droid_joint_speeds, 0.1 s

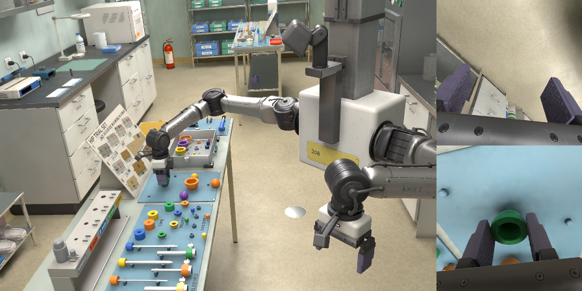R joints 72 85 -83 95 87 -79 55, 418 -580 41, 0 0 -100, -70 -71 0, 44. L joints 116 57 -104 95 105 -97 37, 525 359 264, 0 0 -100, 0 -100 0, 94. Torso joints 293. Base. Camera 1147 779 864, -55 -73 -42, -77 63 -8

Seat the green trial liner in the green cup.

[0.14, 0.30, 0.22, 0.16, 0.11, -0.35, -0.14, 0.63, 0.00, 0.01, 0.00, 0.02, 0.00, 0.00, 0.01, 0.00, 0.000, 0.000, 0.000, 0.00]
